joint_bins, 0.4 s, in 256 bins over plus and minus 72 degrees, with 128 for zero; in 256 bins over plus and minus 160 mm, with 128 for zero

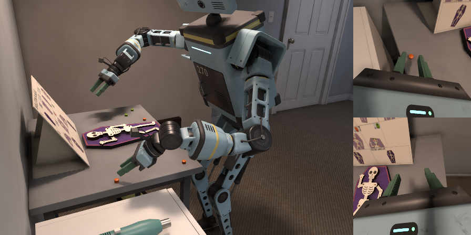R joints 115 62 -108 116 -146 45 70, 586 -274 151, 76 15 -64, 20 -98 0, 63. L joints 46 36 -14 92 -124 57 -20, 623 316 56, 66 -38 -65, -50 -87 0, 31. Torso joints 438. Base. Camera 835 1147 598, -41 -83 -39, -90 43 2

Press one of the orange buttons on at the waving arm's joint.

128 128 128 128 128 128 128 147 131 123 125 119 127 124 124 72 128 128 128 128
